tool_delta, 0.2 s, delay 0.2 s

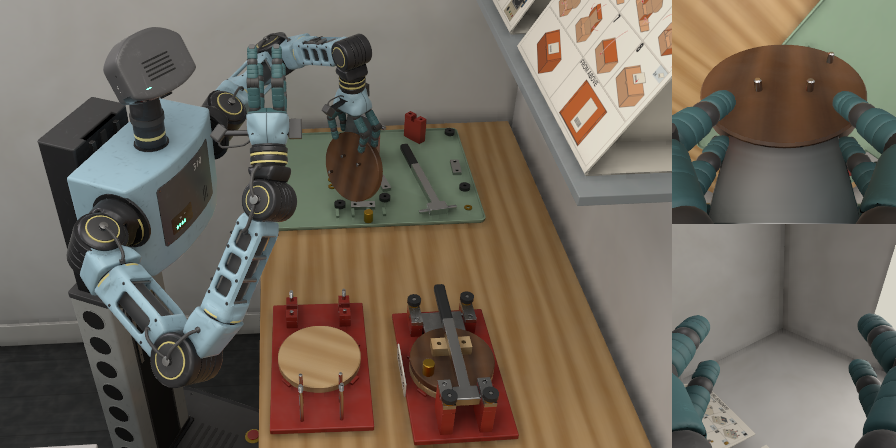R -112 602 1163, -2 -75 66, 2 -66 -75, 99, tips 19 -58 131, 19 58 131, -19 58 131, -19 -58 131. L 36 1016 1589, 3 100 4, -72 0 70, 65, tips 19 41 131, 19 -41 131, -19 -48 131, -19 48 131. Base. Camera 1282, 0 63 78, 100 0 0

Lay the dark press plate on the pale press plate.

R501500500500500500501t500500500i500500500m500499500 L532463496500500491501t500500500i500500500m500547490r500452490
